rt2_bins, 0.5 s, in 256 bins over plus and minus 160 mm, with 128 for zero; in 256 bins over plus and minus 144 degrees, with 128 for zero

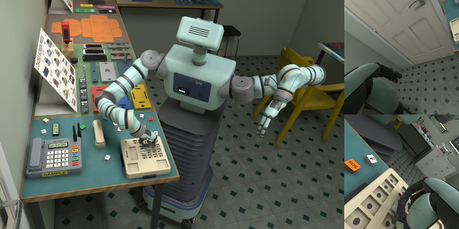R 453 -61 31, 0 0 -100, -61 79 0, 0, tips 15 34 87, 17 43 88, 6 37 57. L 377 361 273, 1 0 -100, -98 19 -1, 81, tips 13 10 103, 18 -89 104, 3 -90 105. Base. Camera 1299 287 933, -76 -23 -61, -38 92 11

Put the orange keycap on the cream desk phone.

0 93 109 155 128 128 130 206 127 114 132 126 143 131 128 128 130 128 128 128 128 128 128 0 128 128 128 128 128 128 128 128 128 128 128 128
